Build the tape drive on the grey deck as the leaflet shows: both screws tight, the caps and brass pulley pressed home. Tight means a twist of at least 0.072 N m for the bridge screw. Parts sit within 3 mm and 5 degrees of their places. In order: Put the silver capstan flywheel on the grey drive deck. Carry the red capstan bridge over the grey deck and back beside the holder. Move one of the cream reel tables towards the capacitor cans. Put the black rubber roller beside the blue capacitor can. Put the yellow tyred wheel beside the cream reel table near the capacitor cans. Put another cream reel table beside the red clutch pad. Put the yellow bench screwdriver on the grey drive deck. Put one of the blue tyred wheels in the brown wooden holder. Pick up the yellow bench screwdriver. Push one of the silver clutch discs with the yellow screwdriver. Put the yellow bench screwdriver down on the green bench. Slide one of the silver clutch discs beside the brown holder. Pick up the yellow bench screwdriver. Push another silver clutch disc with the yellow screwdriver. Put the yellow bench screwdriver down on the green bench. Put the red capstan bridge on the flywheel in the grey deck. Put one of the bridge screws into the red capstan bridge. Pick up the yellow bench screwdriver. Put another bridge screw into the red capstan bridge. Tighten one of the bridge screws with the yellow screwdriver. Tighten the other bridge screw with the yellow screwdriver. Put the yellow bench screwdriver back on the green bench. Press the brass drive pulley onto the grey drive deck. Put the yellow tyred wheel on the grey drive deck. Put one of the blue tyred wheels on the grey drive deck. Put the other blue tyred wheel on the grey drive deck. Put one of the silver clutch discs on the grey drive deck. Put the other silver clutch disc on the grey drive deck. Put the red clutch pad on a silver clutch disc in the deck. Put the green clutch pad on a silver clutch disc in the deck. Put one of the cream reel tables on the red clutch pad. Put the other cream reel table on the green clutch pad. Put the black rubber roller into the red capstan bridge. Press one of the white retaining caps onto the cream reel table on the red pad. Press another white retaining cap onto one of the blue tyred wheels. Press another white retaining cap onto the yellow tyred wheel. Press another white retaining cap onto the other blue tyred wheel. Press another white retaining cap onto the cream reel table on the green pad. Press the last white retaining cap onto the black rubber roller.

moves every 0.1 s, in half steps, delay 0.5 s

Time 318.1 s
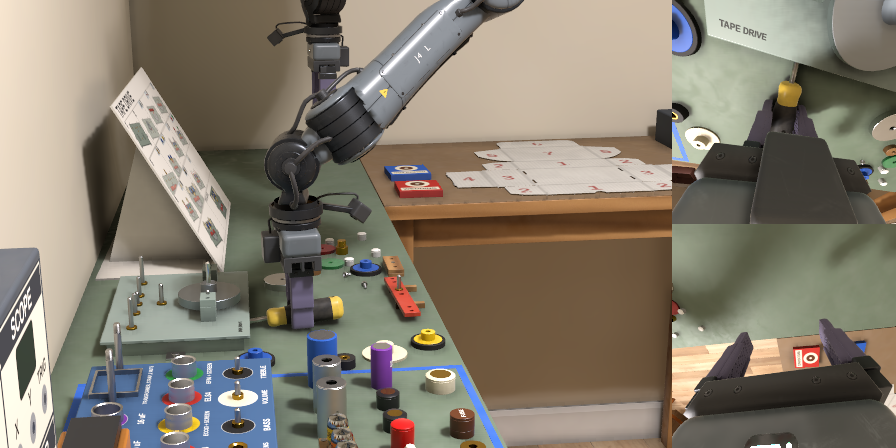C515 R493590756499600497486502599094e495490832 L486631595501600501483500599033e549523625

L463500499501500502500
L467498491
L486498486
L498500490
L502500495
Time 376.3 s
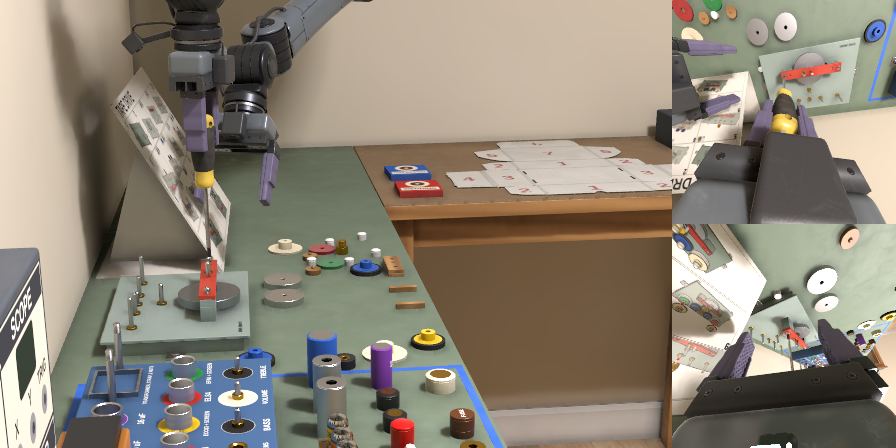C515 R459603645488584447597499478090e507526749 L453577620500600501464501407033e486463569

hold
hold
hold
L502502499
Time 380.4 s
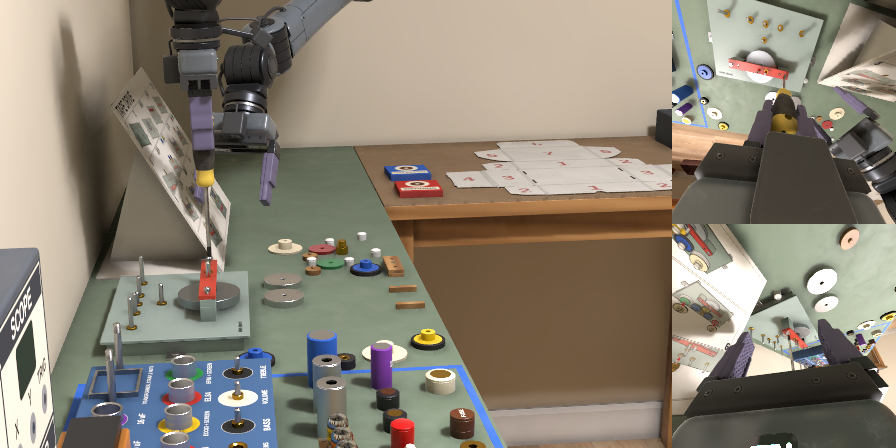C515 R460603646488584447597499478090e507526749 L453576620502600500508500600032e492471569

L503514503501616502500e492492501
L503514503501616502500
L503514503501616502500
L503514503501616502500
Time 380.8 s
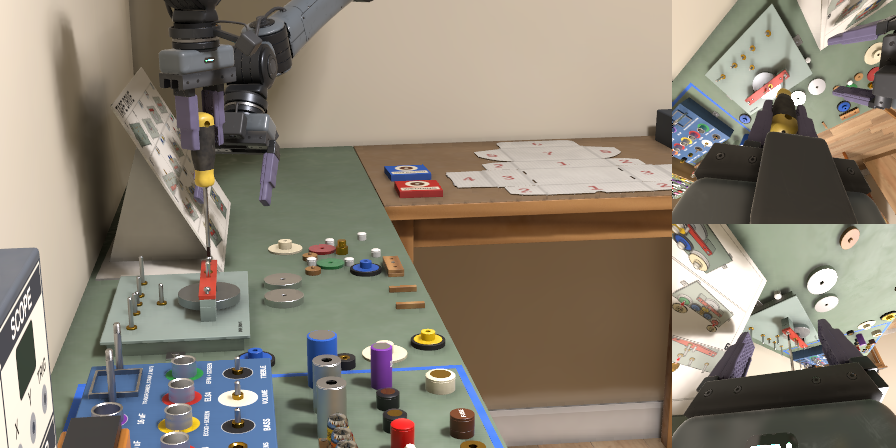C515 R459603646488584447597499478090e507526749 L453576619502600499582499558032e490469569

L503514501500618500500e492492501
L503514501500618500500e485490506
L504514500500616500500
L504514500498616501500
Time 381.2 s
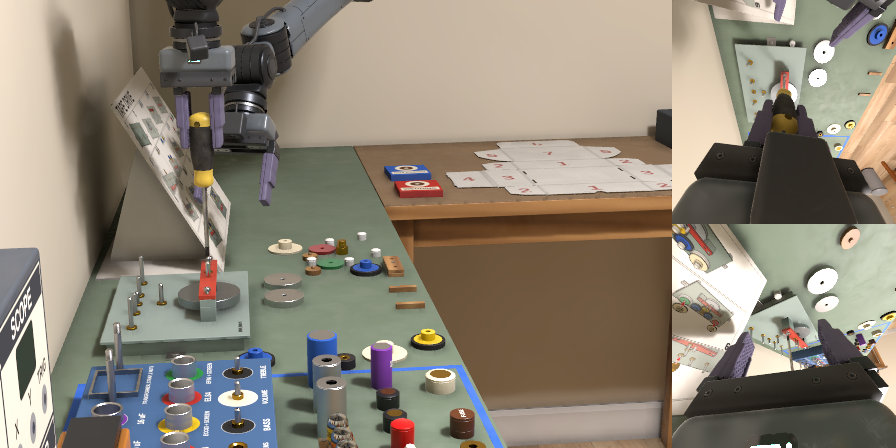C515 R459603646488584447597499478090e507526749 L453576620500600499599500484032e489467569

L504514500498616501500
L504514499498618501500e487492505
L506514498498618501500e483488506
L504514499498616501500
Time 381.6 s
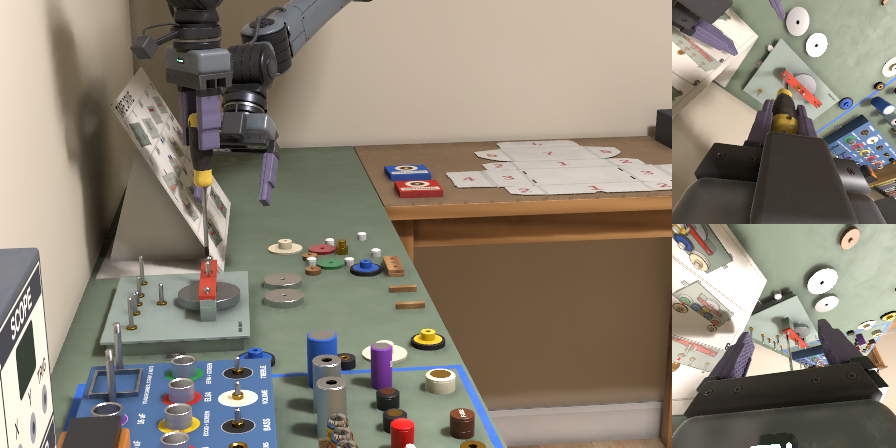C515 R459603646488584447597499478090e507526749 L453576620500600500540500408032e487464569

L504514499498616501500
L504514499499618503500
L503514497497610503500
L502514499497566503500e485498510
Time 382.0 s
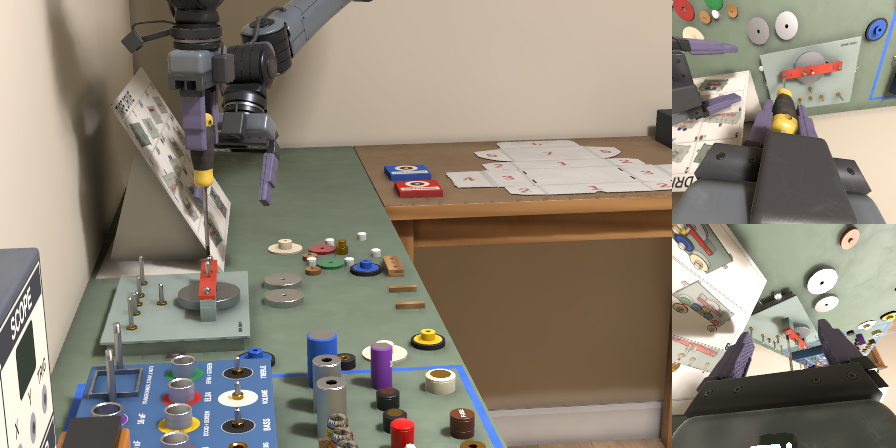C515 R459603646488584447597499478090e507526749 L453576620500600501464501407032e485462570

L501514497496522501500e488498507
hold
hold
L501504497
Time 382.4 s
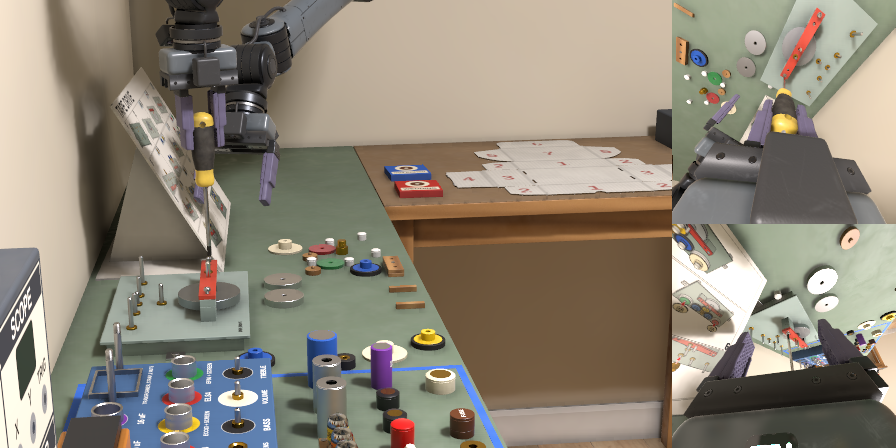C515 R460603646488584447597499478090e507526749 L453576620500600502402501478032e482458570

L501494497497492503500
L501494497498450501500
L500496500500408500500
L500500500500390500500
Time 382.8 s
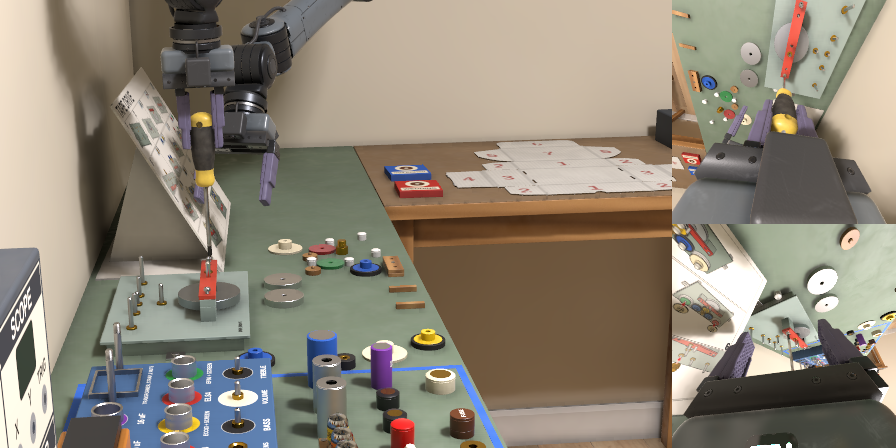C515 R459603646488584447597499478090e507526749 L453576620501600502401501487032e481457571

L500500500500386500500e508512499
L500500500500384500500
L498500501500384500500
L500502500500386500500
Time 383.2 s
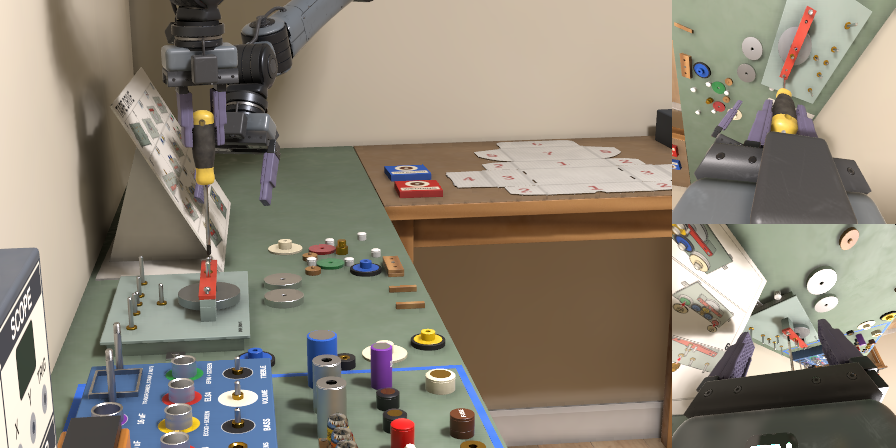C515 R460603646488584447597499478090e507526749 L453576620500600501408500462032e482457570

L500502500500384500500e506512500
L502500499500384500500
L500500500500386500500
L500500500500386500500e504510500
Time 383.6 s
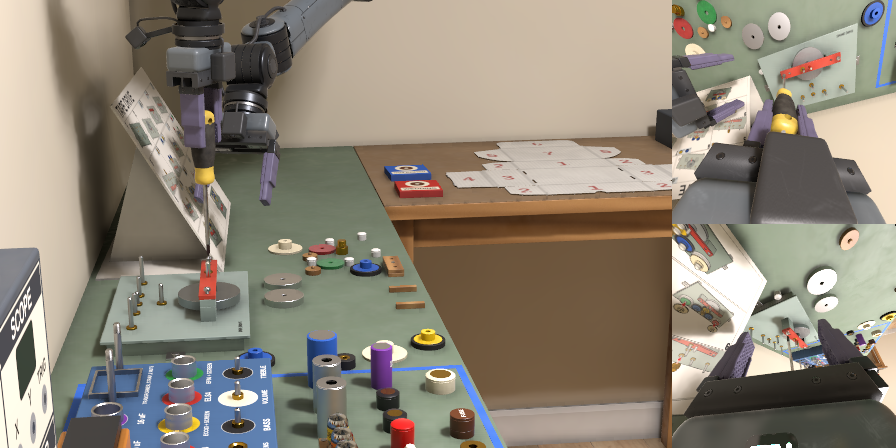C515 R460603646488584447597499478090e507526749 L453576620499600500481500402032e486461569

L500500500500386500500
L498500501500386500500
L500500500500384500500e504508500
L500500500500384500500
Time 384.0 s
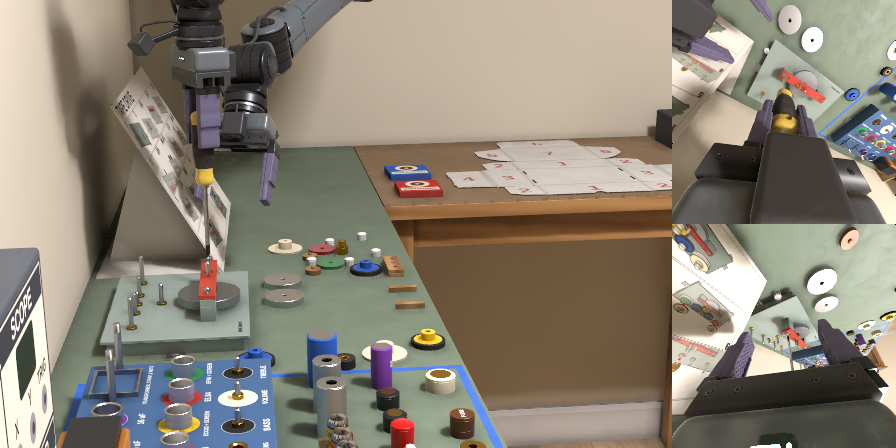C515 R460603646488584447597499478090e507526749 L453576620499600499565500424032e488464569

L500500500500384500500
L500502500500384500500
L500502500500386500500e506508500
L500500500500386500500
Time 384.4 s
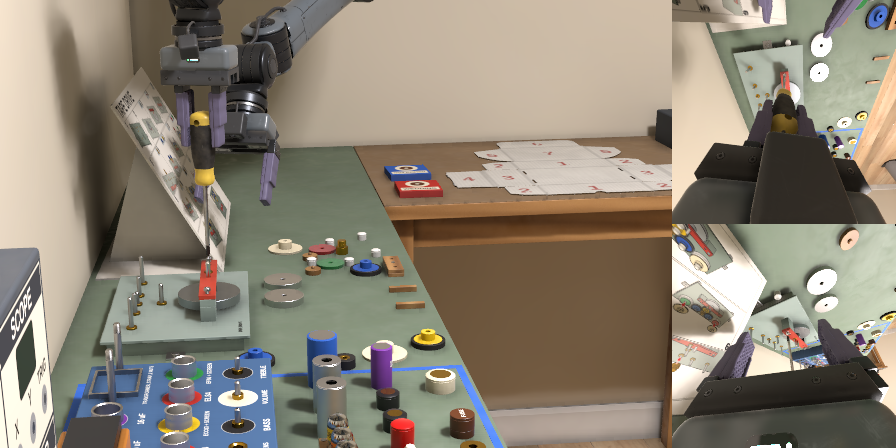C515 R460603646488584447597499478090e507526749 L453576620500600499600500490032e489466569

L500500500500384500500
L502500499500384500500
L500500500500394500500e506504498
L498500501500434500500
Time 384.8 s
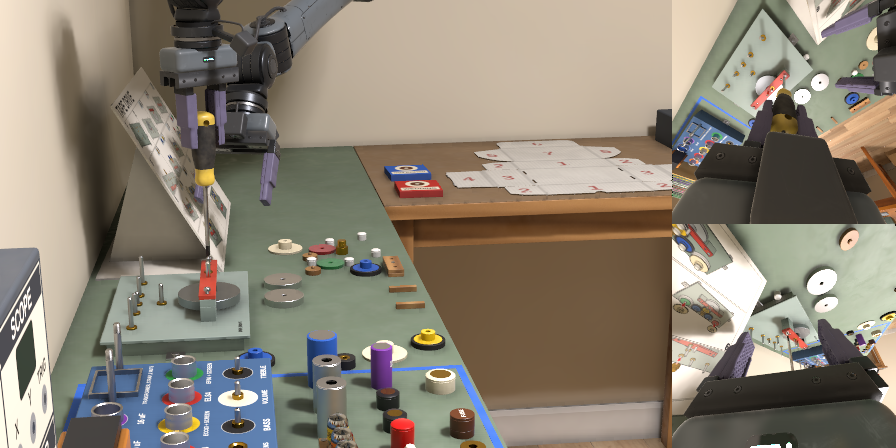C515 R460603646488584447597499478090e507526749 L453576620501600499562500579032e491469569

hold
hold
hold
L500502500500502500500
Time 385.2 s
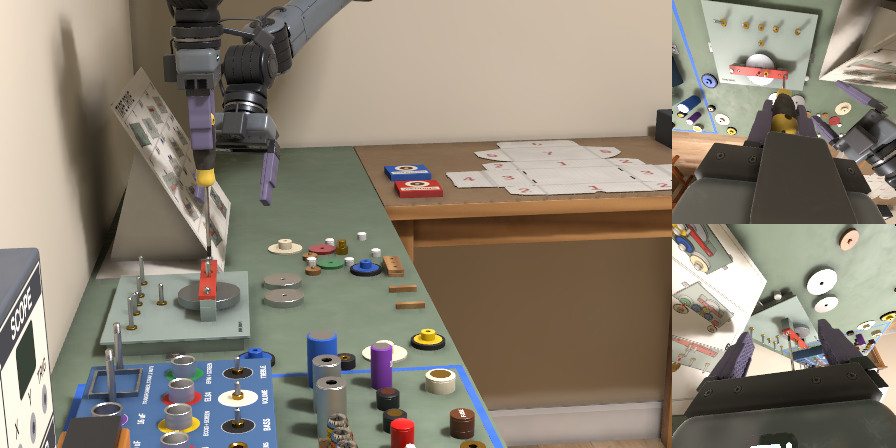C515 R460603646488584447597499478090e507526749 L454576620501600500490500599032e492471569

L501506502500512500500
L501508502500550500500
L500508500500590500500
L501508497500608500500
L501506497500614500500e488490502
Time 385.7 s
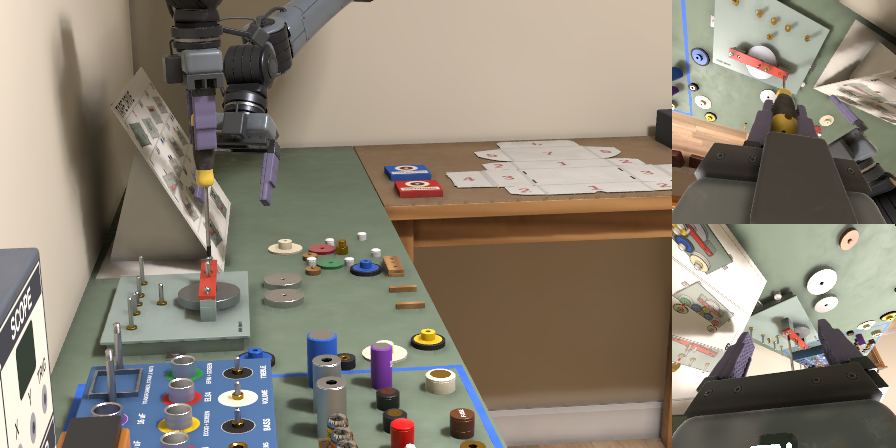C515 R460603646488584447597499478090e507526749 L453576620501600500472500596032e492471569

L502506499498616501500
L500506500499616503500
L500508500499616503500
L500508500499616503500e488488502
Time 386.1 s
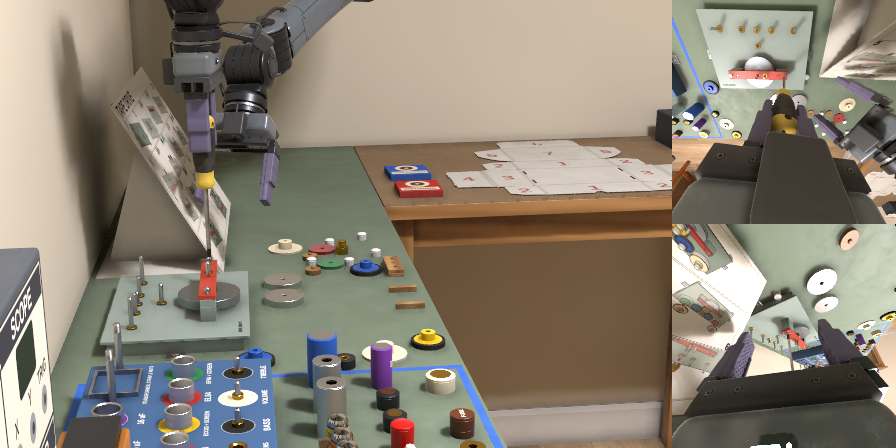C515 R460603646488584447597499478090e507526749 L453577620501600500529499596032e491470569

L500508500499616503500
L500508500499616503500
L500508500499616503500
L500508500499618503500e490490502
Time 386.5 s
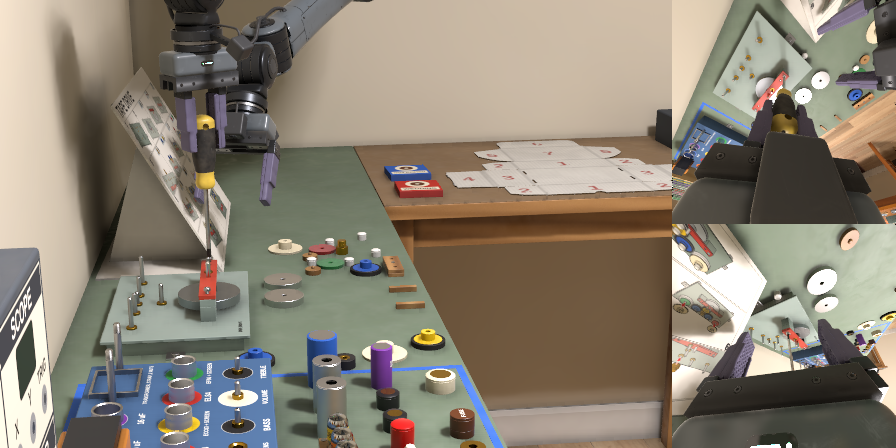C515 R460603646488584447597499478090e507526749 L453577620501600500588499548032e490469569

L499508498501618502500e488486502
L499508498501616502500
L500508500499616503500
L501508502499616503500
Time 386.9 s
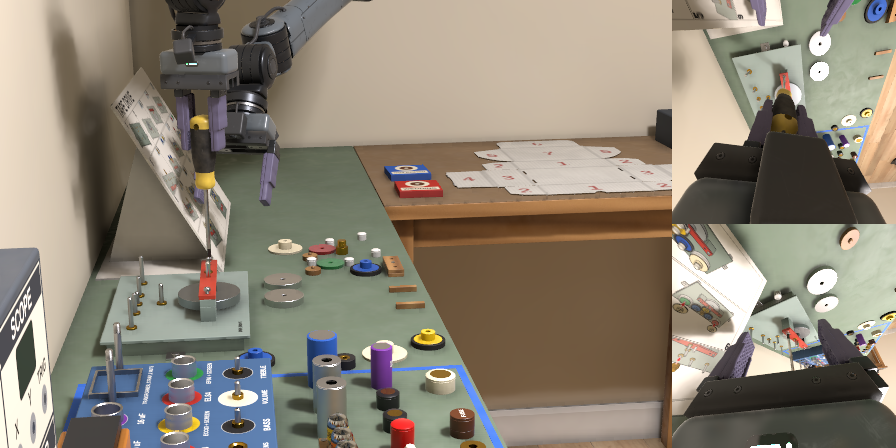C515 R460603646488584447597499478090e507526749 L453577620500600499593499463032e488466569

L500508500501616502500e487488505
L500508500501616502500
L501508502499616503500
L501508502499616503500
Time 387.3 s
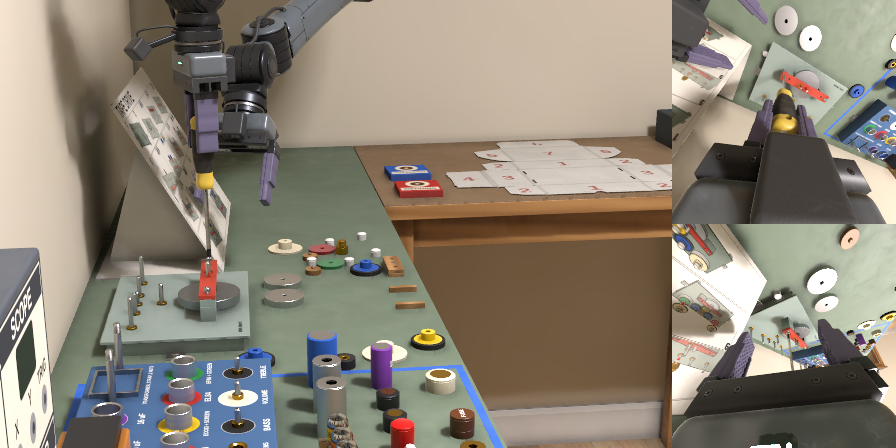C515 R460603646488584447597499478090e507526749 L453577620500600500529500404032e485463570

L500508500501616502500
L500508500501608502500e500500500
L500508500500566500500
L500508500500524500500
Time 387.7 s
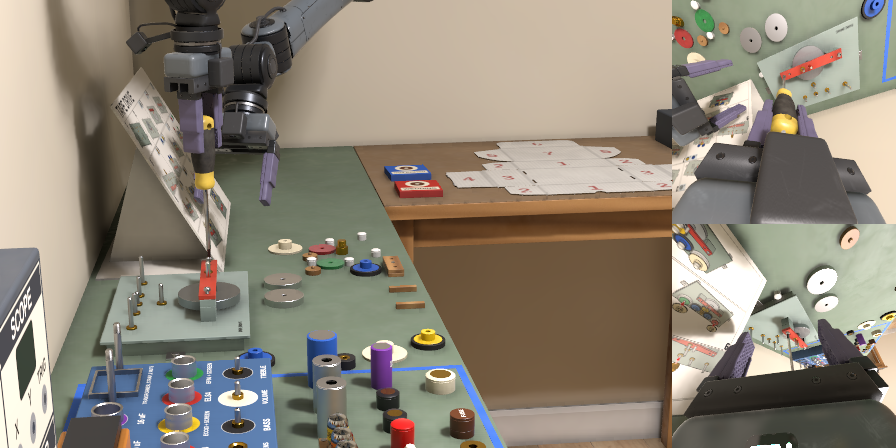C515 R460603646488584447597499478090e507526749 L453577620500600501444501417032e483460570

hold
L503508501499500503500
hold
hold
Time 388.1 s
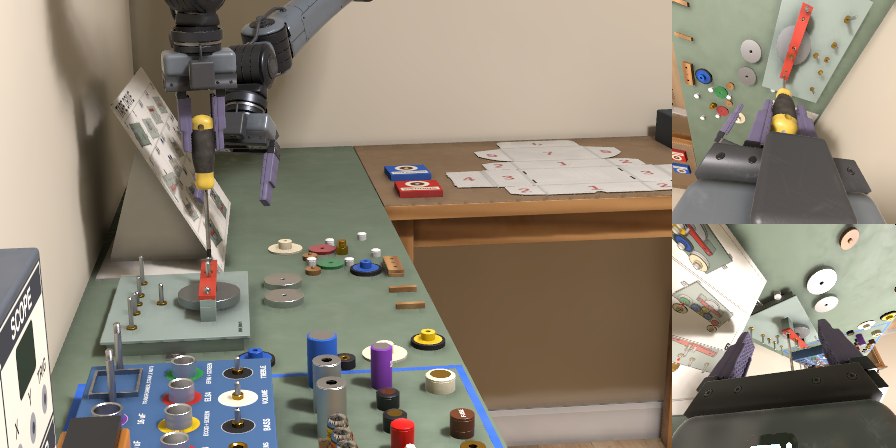C515 R460603646488584447597499478090e507526749 L453577620501600501401501486032e481458571

L500500500
L500492500500492500500
L500492500500450500500
L500498500500406500500
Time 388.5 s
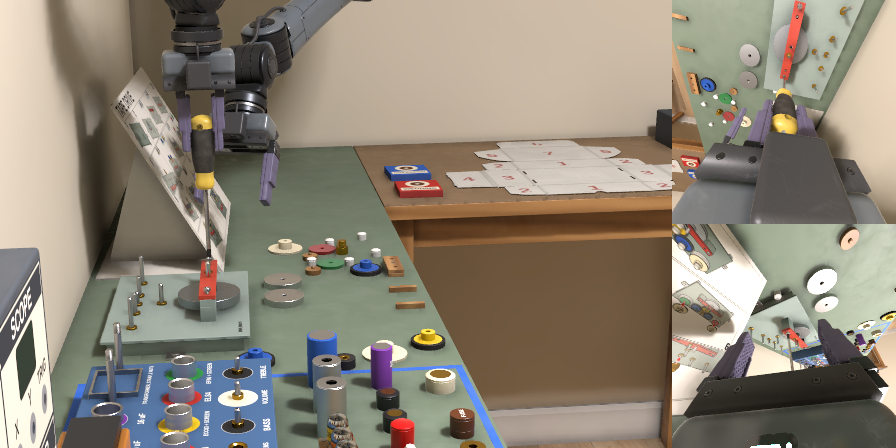C515 R460603646488584447597499478090e507526749 L453577620500600501401500488032e481458571

L503502501500388500500
L500500500500386500500e508512499
L498500501500386500500
L499500498500384500500
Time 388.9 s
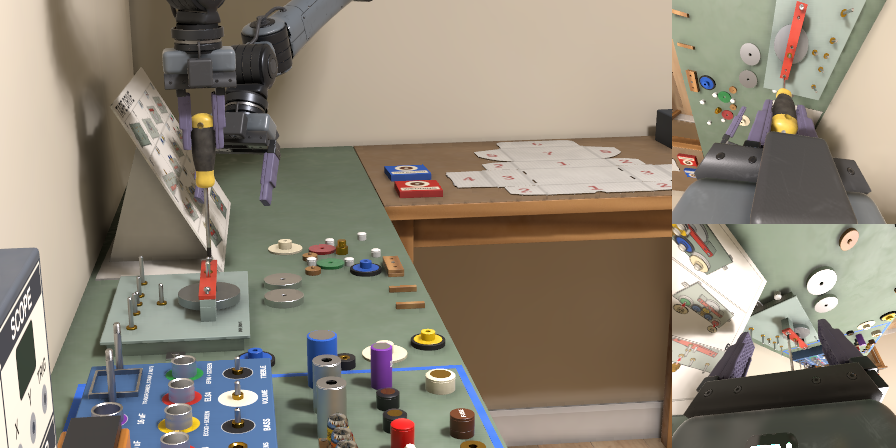C515 R460603646488584447597499478090e507526749 L453576620500600501402500480032e482458571

L502500499500384500500
L500500500498384501500e506512500
L500500500500384500500
L498500501500386500500
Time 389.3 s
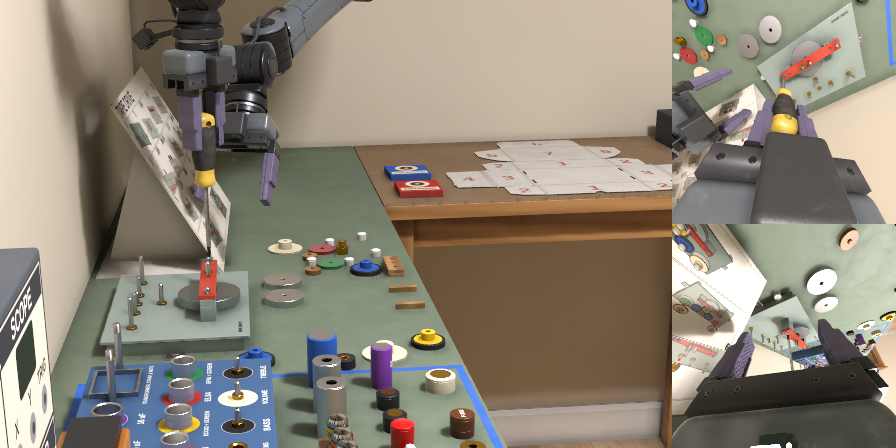C515 R460603646488584447597499478090e507526749 L453576620499600501450500414032e484461570

L499500498500386500500e504508500
L500500500500386500500
L500500500500384500500
L500500500500384500500
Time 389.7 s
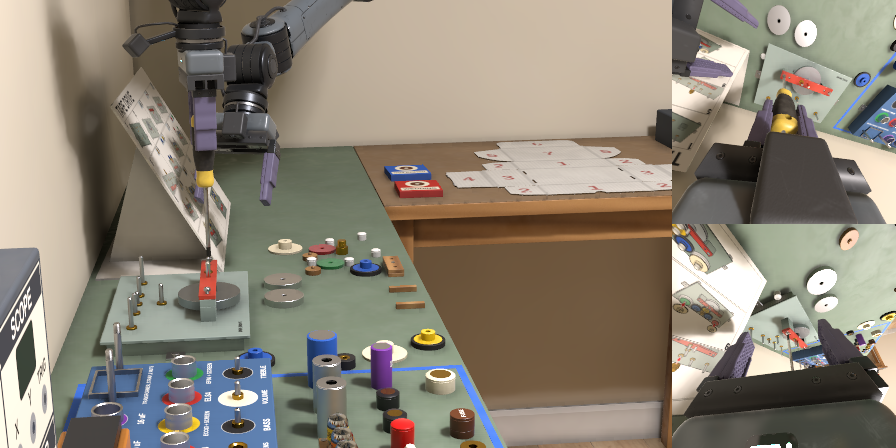C515 R460603646488584447597499478090e507526749 L453577620499600500546500411032e487465569

L500500500500386500500e504508500
L502500499500386500500
L500498500500384500500
L502500499500384500500
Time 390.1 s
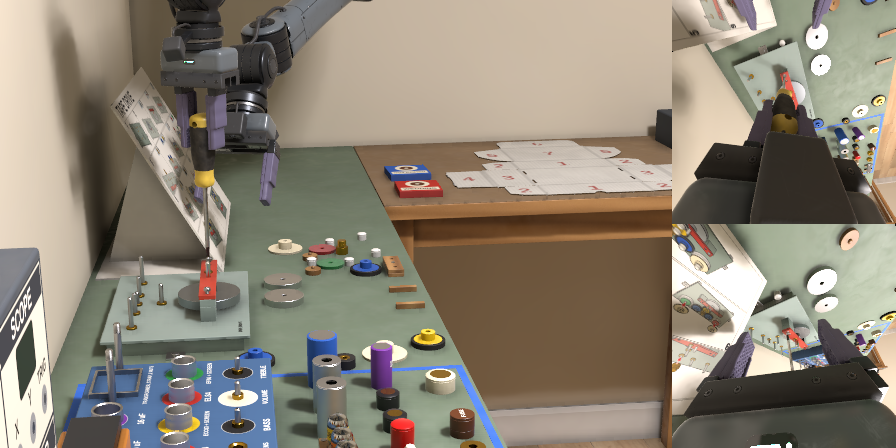C515 R460603646488584447597499478090e507526749 L453577620500600499595500469032e488466569

L500500500500384500500e506506500
L500500500500384500500
L498500501500384500500
L501500502500394500500
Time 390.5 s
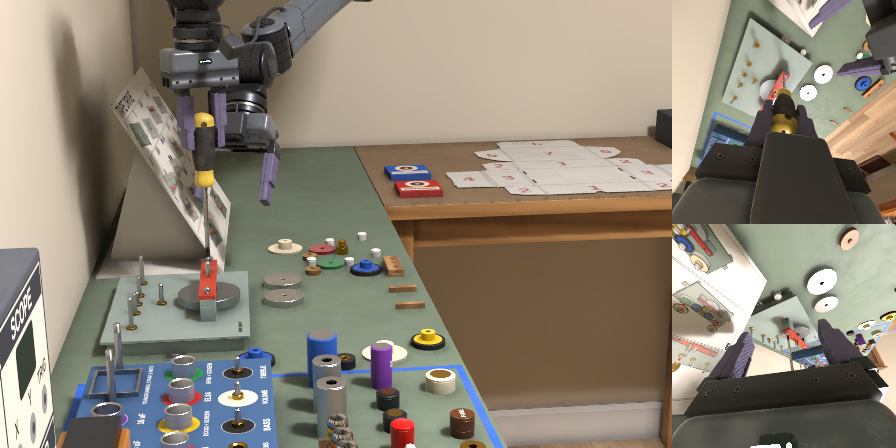C515 R460603646488584447597499478090e507526749 L453577620500600499584500554032e490469569

L501500502500434500500
hold
L500498500500496500500
hold
